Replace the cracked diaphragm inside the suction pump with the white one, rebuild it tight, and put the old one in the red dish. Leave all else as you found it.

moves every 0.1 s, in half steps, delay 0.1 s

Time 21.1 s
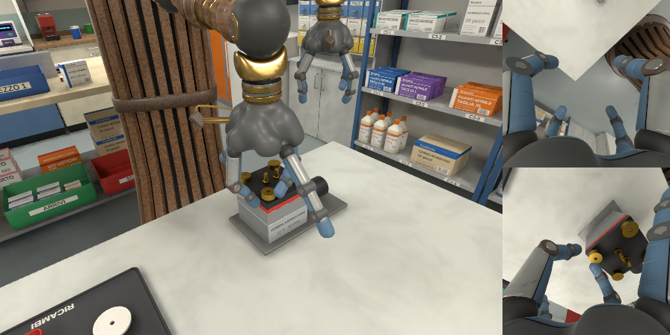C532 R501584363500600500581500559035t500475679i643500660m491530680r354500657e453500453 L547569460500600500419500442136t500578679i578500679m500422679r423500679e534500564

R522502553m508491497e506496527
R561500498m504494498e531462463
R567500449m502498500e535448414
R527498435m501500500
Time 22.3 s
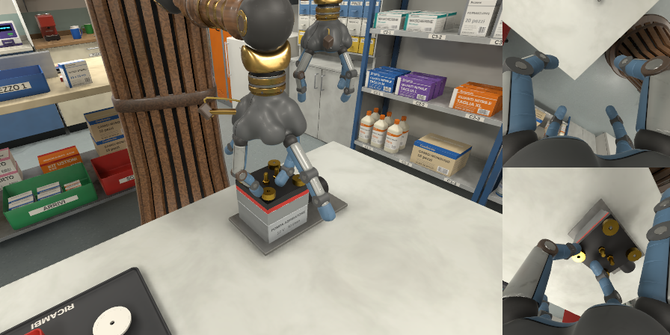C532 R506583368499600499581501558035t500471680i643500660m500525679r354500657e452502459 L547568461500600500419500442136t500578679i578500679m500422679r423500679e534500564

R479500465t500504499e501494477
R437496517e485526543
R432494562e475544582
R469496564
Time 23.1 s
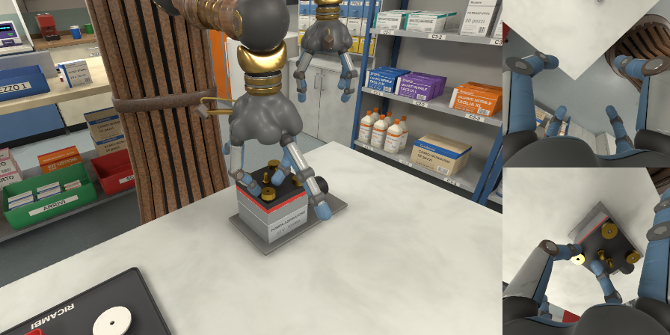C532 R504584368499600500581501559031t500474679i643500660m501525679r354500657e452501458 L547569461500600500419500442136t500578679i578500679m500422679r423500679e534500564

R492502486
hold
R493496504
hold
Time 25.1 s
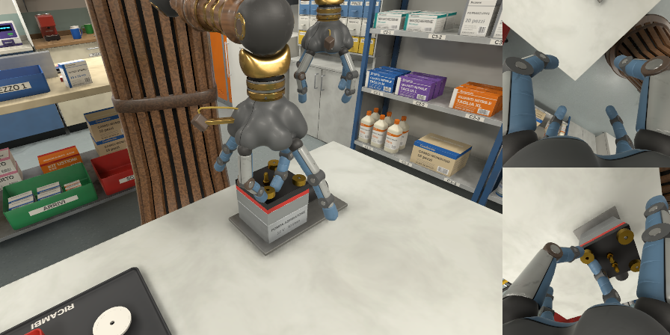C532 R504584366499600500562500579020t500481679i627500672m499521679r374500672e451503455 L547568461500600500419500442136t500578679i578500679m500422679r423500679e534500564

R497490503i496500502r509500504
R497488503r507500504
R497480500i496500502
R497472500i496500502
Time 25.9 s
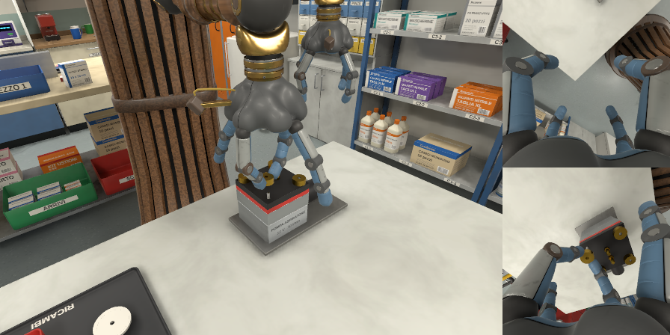C532 R502575365500600500563500578020t500481679i620500676m500521679r384500677e453501457 L547569461500600500419500442136t500578679i578500679m500422679r423500679e534500564

R438506459500514500500e490508477
R430524453500514500500i497500501e486512473
R438550459500516500500e481516471
R452572468500516500500e477518469
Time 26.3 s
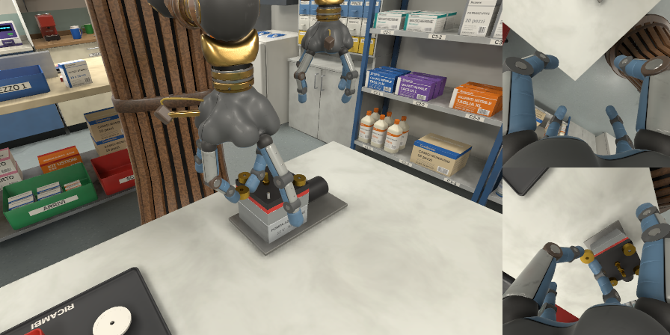C532 R489581355500600500572500570020t500481679i616500677m500521679r384500677e450504452 L547568460500600500419500442136t500578679i578500679m500422679r423500679e534500564

R460586474500514500500e474520469
R464590479499514499500e477518469
R470588482499514499500e477516469
R474584486499514499500e477512466
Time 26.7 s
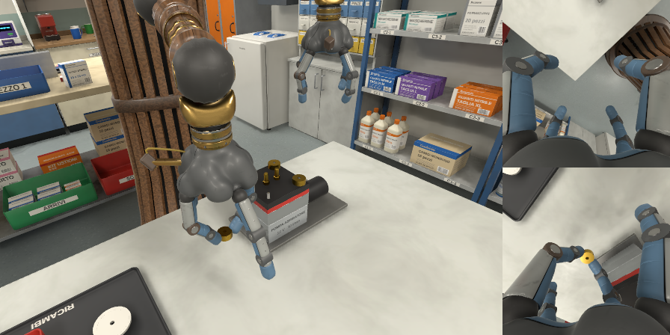C532 R482600350500600501579500562020t500481679i615500677m500520679r384500677e444508444 L547568461500600500419500442136t500578679i578500679m500422679r423500679e534500564

R483570491e481510471
R492554497e485506478
R496536501
R497520503
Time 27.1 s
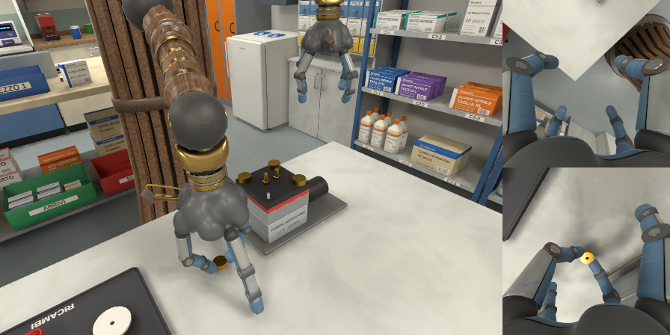C532 R479613348500600501581500559020t500481679i615500677m500520679r384500677e441509440 L547568460500600500419500442136t500578679i578500679m500422679r423500679e534500564

hold
R497500500
hold
hold
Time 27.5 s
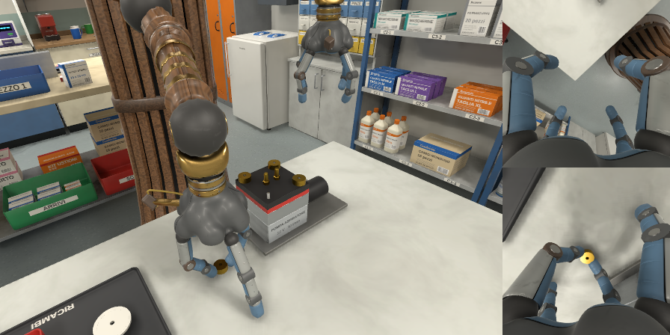C532 R479614348500600500581500559020t500481678i615500677m500520679r384500677e440509439 L547568461500600500419500442136t500578679i578500679m500422679r423500679e534500564

R497498503t500507496m500488494
Rt500502499m500496498
R499496501t500499500m500501500
Rt500499500
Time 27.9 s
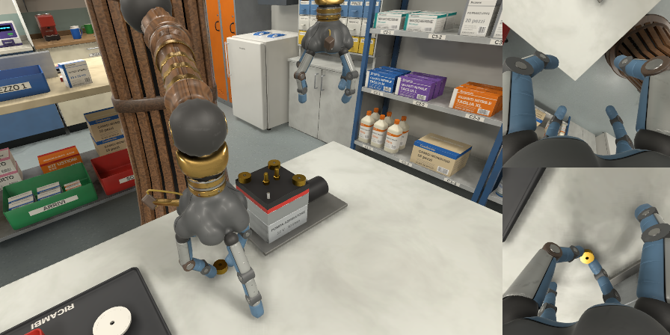C532 R479614348500600500581500559022t500480679i615500677m500521679r384500677e440510439 L547568461500600500419500442136t500578679i578500679m500422679r423500679e534500564

R499496501t500498500m500502500
R497492503t500498500m500502500
R497484503t500497500m500503500
R497476503i510500495r490500495
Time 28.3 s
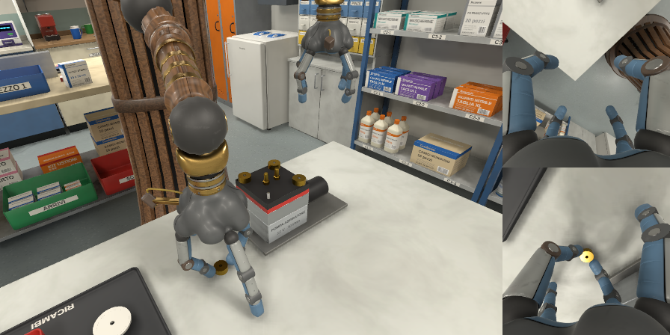C532 R479613348500600500581500559027t500477679i615500677m500524679r384500677e441510440 L547568461500600500419500442136t500578679i578500679m500422679r423500679e534500564

R499472501t500498500i519500489r483500490
R500472503i520500488r479500487
R505462512t500499500i519500487r481500487
R509448522i513500491r487500490e519492529
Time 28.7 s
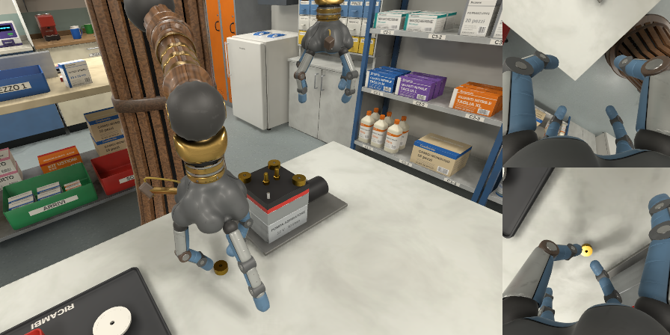C532 R480606349500600500581500559030t500475679i636500665m500525679r362500665e442509443 L547568461500600500419500442136t500578679i578500679m500422679r423500679e534500564

R516428529i508500494r492500494e525486539
R518414535i504500497r497500497e527484541
R518404535r497500497e525482539
R520404536i503500497e525480536
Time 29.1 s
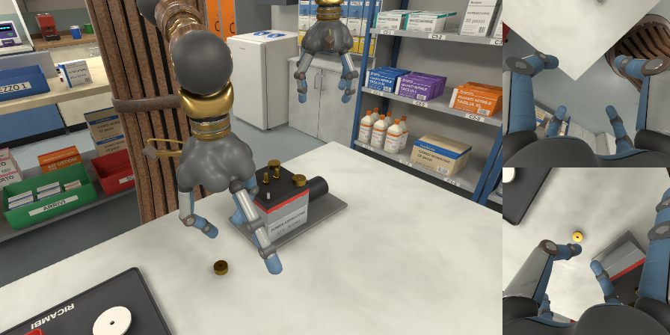C532 R483591355501600500581500559031t500475679i644500660m500525679r356500659e446508451 L547568461500600500419500442136t500578679i578500679m500422679r423500679e534500564

R529418549i502500498e525480542
R538436565
R548462578
R553486587i503500497
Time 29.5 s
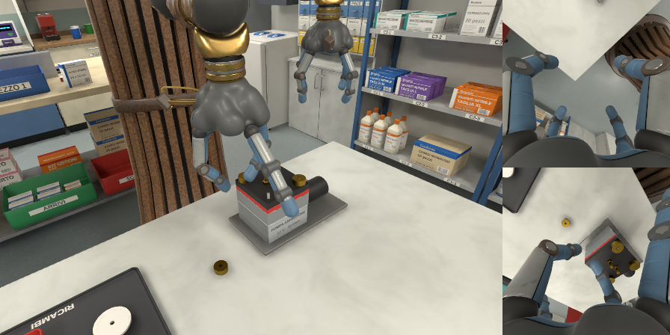C532 R492575369501600500581500559031t500475679i644500659m500525679r355500658e450505465 L547568461500600500419500442136t500578679i578500679m500422679r423500679e534500564

R554498591501500501500e505492555
R551500589e506488554
R545500575
R537498561
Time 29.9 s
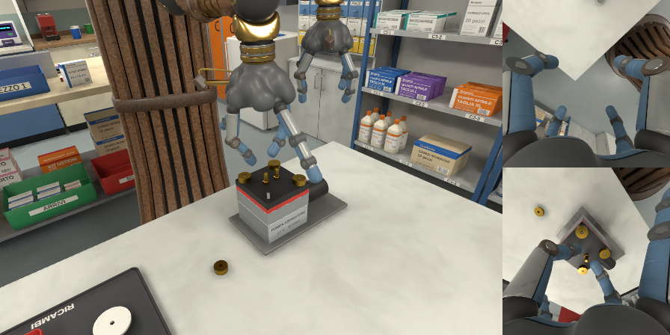C532 R503575386500600500581500559031t500475679i644500660m500525679r355500658e450504475 L547568461500600500419500442136t500578679i578500679m500422679r423500679e534500564

R524498543
R514498527
R505498514
hold
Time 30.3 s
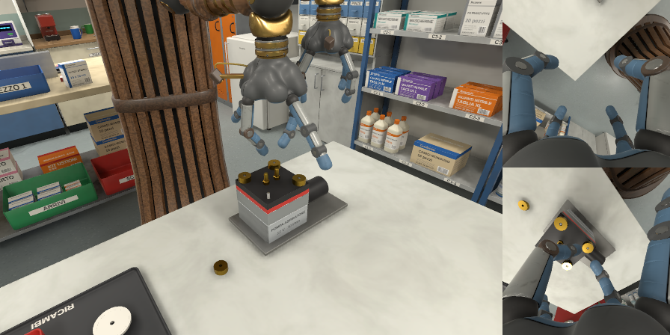C532 R508575394500600500581500559031t500475679i644500660m500525679r355500658e450503481 L547568461500600500419500442136t500578679i578500679m500422679r423500679e534500564

R499498501
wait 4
R497498503
hold
R497498503
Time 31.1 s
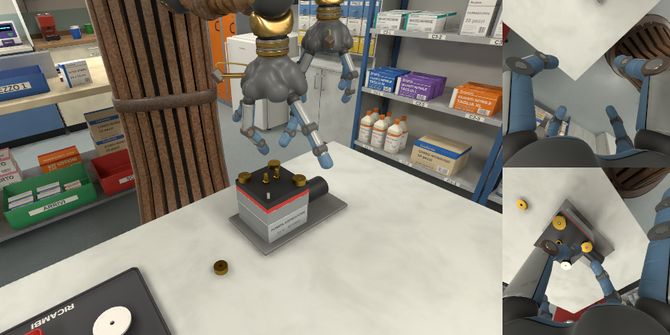C532 R508575394500600500581500559031t500475679i644500660m500525679r355500658e450503481 L547568461500600500419500442136t500578679i578500679m500422679r423500679e534500564

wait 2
R497506503
R497518503
R497530503e499504496
R496538501e497504494
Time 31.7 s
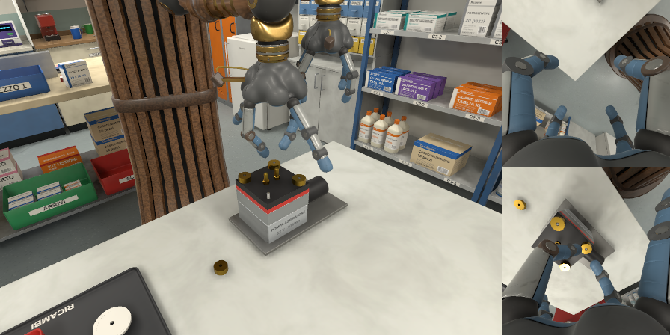C532 R508578394500600500581500559031t500475679i644500660m500525679r355500658e449504480 L547568461500600500419500442136t500578679i578500679m500422679r423500679e534500564

R499534501
R497522497
R500510476
R499502463
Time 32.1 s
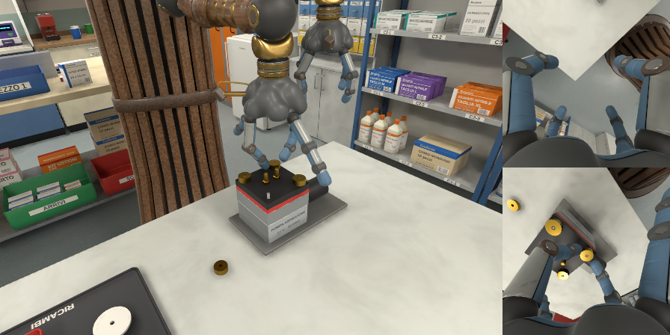C532 R508584393500600500581500559031t500475679i644500660m500525679r355500658e449505479 L547568461500600500419500442136t500578679i578500679m500422679r423500679e534500564

R470498500
R447498549e463528561
R476498568e476514560
R523502552m511493498e503492521
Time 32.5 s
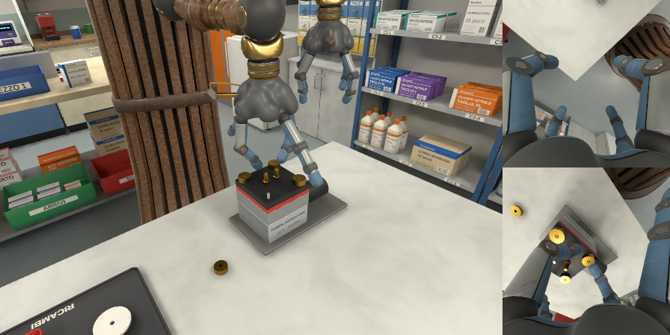C532 R503584397501600500581499559034t500475679i644500660m497528680r354500658e445508484 L547569461500600500419500442136t500578679i578500679m500422679r423500679e534500564

R562500497m504496498e538468465
R566500448m501499499e551458426
R523500433m499500500
R469506452
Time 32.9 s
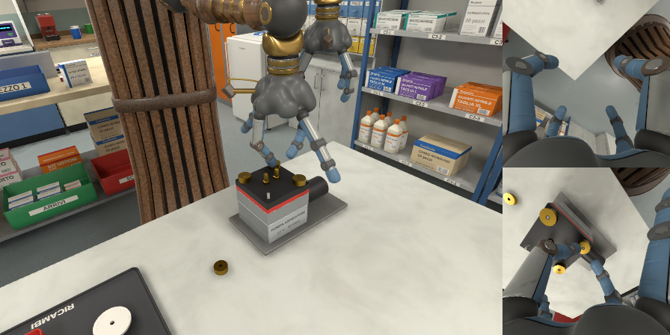C532 R513584392499600500581501559031t500474679i644500660m501525679r354500658e452502474 L547569461500600500419500442136t500578679i578500679m500422679r423500679e534500564

R429502506
R428494558e456536573
R473496571
R525502551m506492498
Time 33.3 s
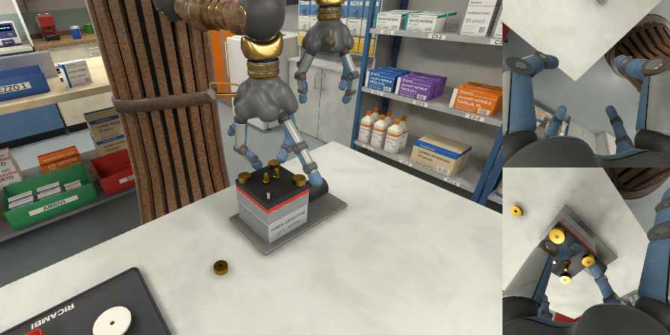C532 R503584398501600500581499559034t500475679i644500660m498528680r354500658e445508485 L547568461500600500419500441136t500578679i578500679m500422679r423500679e534500564

R564500496m503496499
R567500446m501499500e553456427
R523500433e532474440
R469508452e498506477
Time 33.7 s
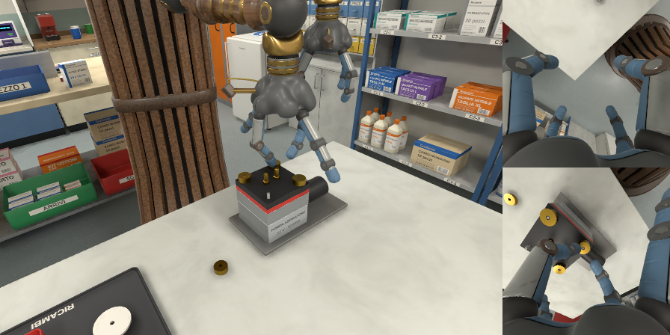C532 R514583393499600500581501558031t500474679i644500660m500525679r354500658e451503477 L547568461500600500419500442136t500578679i578500679m500422679r423500679e534500564

R428502504e467532533
R428494558e453538570
R474494573m504499499e472518558
R525502551m507492497e505492517
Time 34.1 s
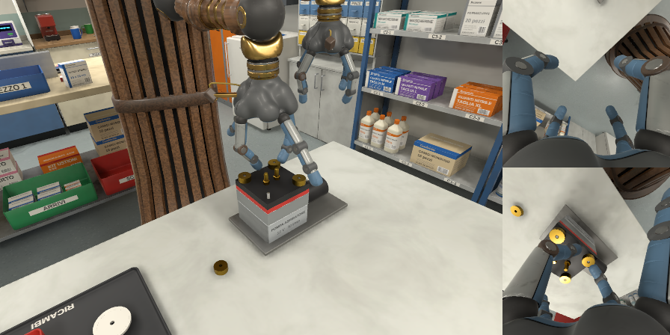C532 R503584396501600500581499559037t500475679i644500660m494531681r354500658e446507482 L547568460500600500419500441136t500578679i578500679m500422679r423500679e534500564

R565502494m503496498e538466462
R569500445m501499500e550458424
R524500432m502500500e528478439
R469506455t500505498e497506479
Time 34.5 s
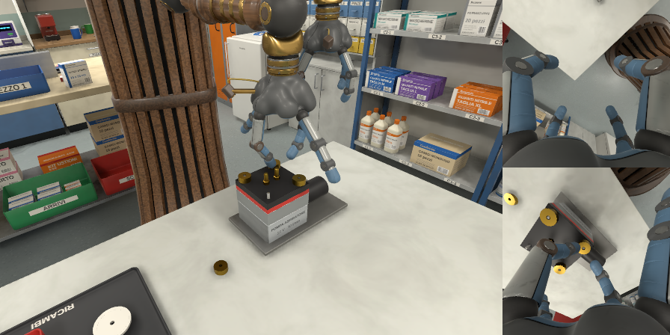C532 R514583393499600500581501558033t500473680i644500660m500525679r354500658e451503477 L547568461500600500419500442136t500578679i578500679m500422679r423500679e534500564

R429500506t500501499e467532535
R428494558e453538570
R473496571e472518558
R525502551m509492498e505492517
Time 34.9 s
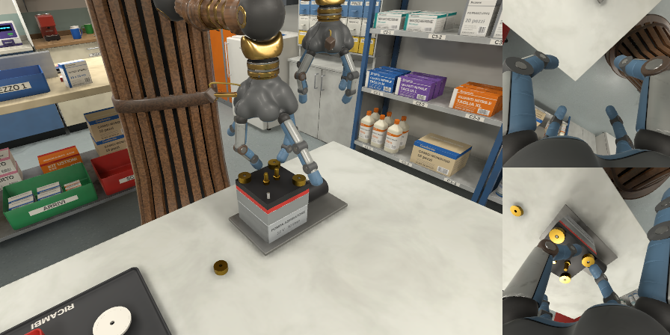C532 R503584398501600500581499559034t500475678i644500660m498528680r354500658e445508485 L547568461500600500419500441136t500578679i578500679m500422679r423500679e534500564

R567502496m503496499e540466463
R569500445m500499500e551458426
R523500430t500501500e528478439
R468508453t500503500e495508477
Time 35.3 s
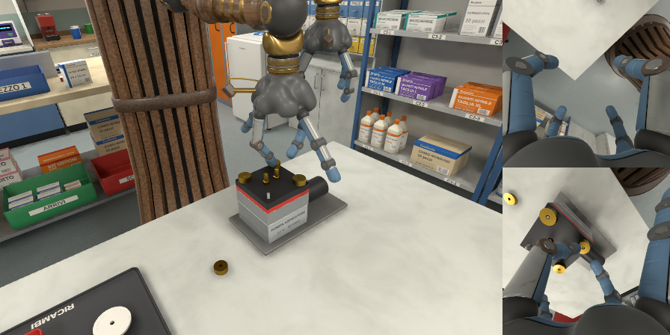C532 R514583393499600500581501558032t500473679i644500660m500525679r354500658e451502478 L547568461500600500419500442136t500578679i578500679m500422679r423500679e534500564

R429500506e466532534
R428494558e453538570
R473496571m504499499e472518558
R523502549m507492497e505492517
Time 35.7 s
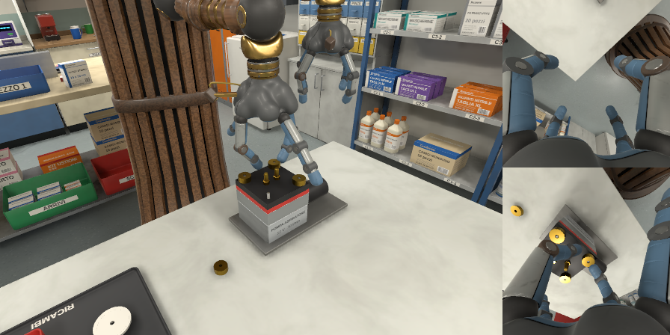C532 R503583398501600500581499559033t500475679i644500660m498528680r354500658e445508485 L547568461500600500419500441136t500578679i578500679m500422679r423500679e534500564

R565502494m503496498e538466462
R569500445m501499500e551458426
R524500432t500502499e528478439
R471506453e497506476
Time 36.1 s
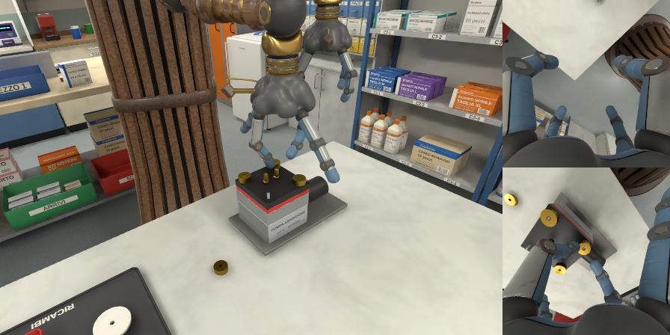C532 R513584391499600500581501559031t500474679i644500660m500525679r354500658e452502474 L547569461500600500419500442136t500578679i578500679m500422679r423500679e534500564

R430500507e466532534
R428494558e455538572
R473496571
R523502549m507492497
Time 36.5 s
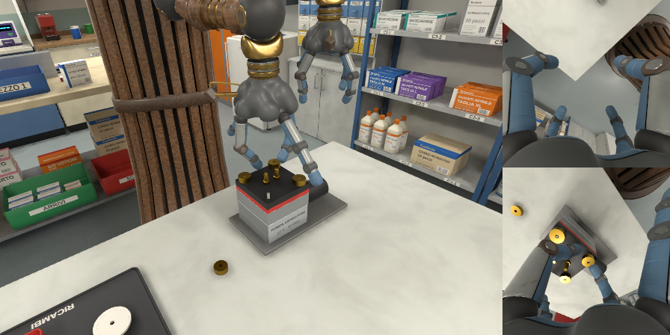C532 R503583396501600500581499559036t500475679i644500660m495531681r354500658e446507482 L547568460500600500419500441136t500578679i578500679m500422679r423500679e534500564

R564502496m503496498
R569500445m501499499e553456427
R524500432e532474440
R472506455e498504477
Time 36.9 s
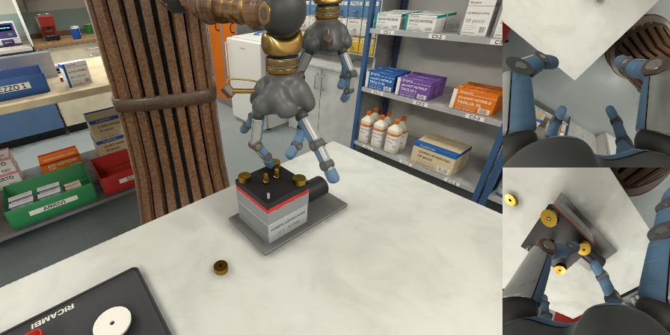C532 R514583393499600500581501558033t500472680i644500660m500525678r354500658e451503477 L547568461500600500419500442136t500578679i578500679m500422679r423500679e534500564

R430500507m500500501e466532534
R428494558e453538570
R473496571e474518557
R523502549m507492497e505492517
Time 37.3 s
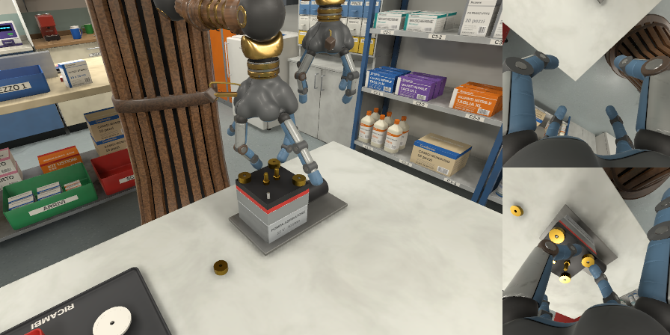C532 R503583398501600500581499559034t500475679i644500660m498528680r354500658e445508485 L547568461500600500419500441136t500578679i578500679m500422679r423500679e534500564

R565500494m503496498e540466463
R569500445m501499499e551458426
R524500432e528478439
R472504455t500507498e497506476
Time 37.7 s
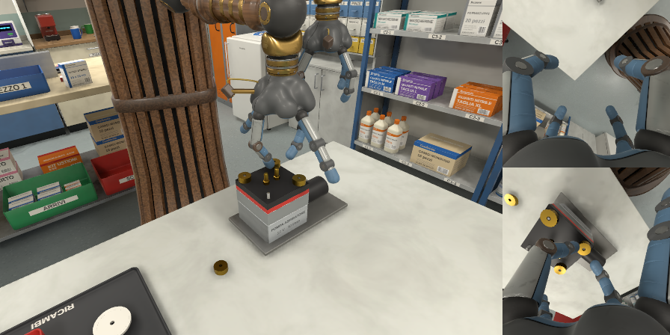C532 R513584391499600500581501559032t500473679i644500660m500525679r354500658e452502475 L547569461500600500419500442136t500578679i578500679m500422679r423500679e534500564

R430500507e466532534
R427496556t500501500e453538570
R470496565t500499500
R515500546m507492498
